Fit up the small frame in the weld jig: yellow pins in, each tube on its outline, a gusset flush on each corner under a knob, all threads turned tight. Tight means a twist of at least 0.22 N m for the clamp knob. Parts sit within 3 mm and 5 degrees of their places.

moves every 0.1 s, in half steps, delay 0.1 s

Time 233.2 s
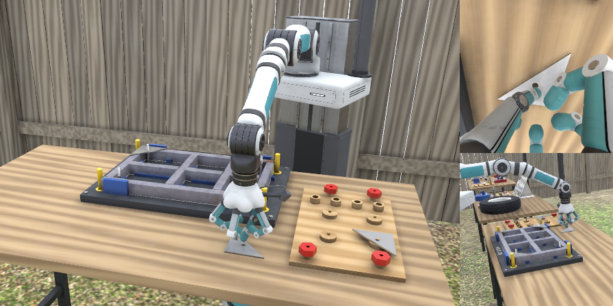C520 R506641493500600500414500449021t500499646i526492608m516522609r484522609l474492608e536540583

R488482499
R494492501
hold
hold
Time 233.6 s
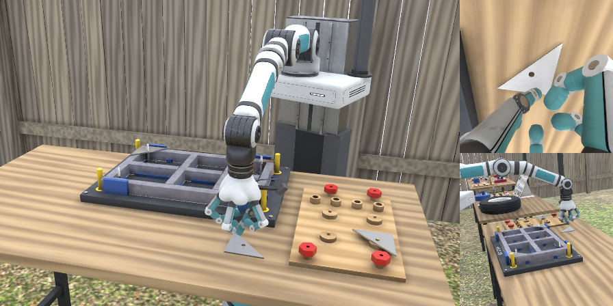C520 R505639492500600500413500451020t500500647i526492608m516522609r484522609l474492608e535540584

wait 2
Ri500500501l500500501
Rt500487505i506498514m502503511r498503511l494498513
Rt500458510i531490533m512516531r488516531l469489533
Rt500434506i565479530m527537537r473538537l435479530
Rt500427495i573476510m533545525r467545525l425476509
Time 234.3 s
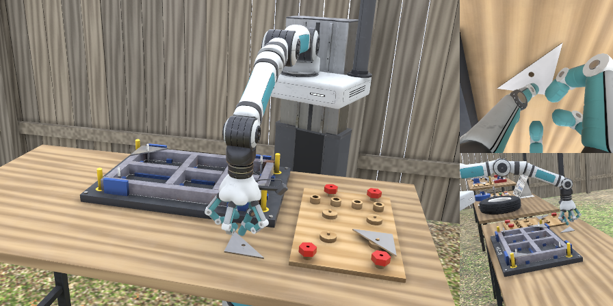C520 R505639492500600500413500450052t500473655i542487633m522530631r478530631l458486633e535540584

Ri557481489m523532509r477532509l443481489
Rt500474492i529490486m511516500r489516500l471490486
Rt500492496m505507498r495507498
Ri505499496m503504499r497504499l496499497
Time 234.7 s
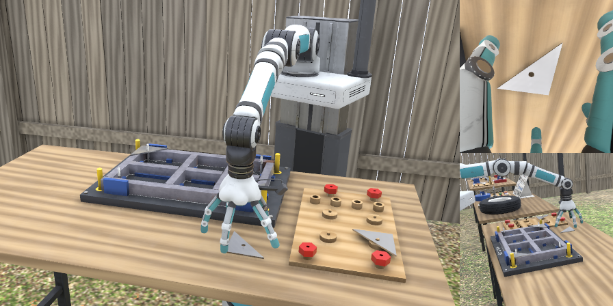C520 R505639492500600500413500450158t500411648i610464631m550570648r449570648l389464631e535540584

Rt500501499i501500499m500500499r500500499
Rt500505500m497496500r503496500
Rt500508500m495493500r505493500
Rt500510500m494492500r506492500
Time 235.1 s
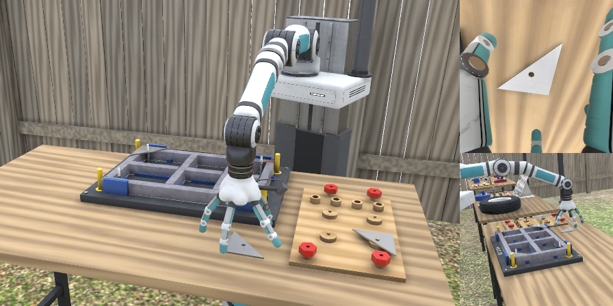C520 R505639492500600500413500450155t500414647i611464631m550569647r450569647l387463629e535540584

Rt500510500m494491500r506491500
Rt500508500m494491500r506491500
Rt500506500m494491500r506491500
Rt500505500m494491500r506491500
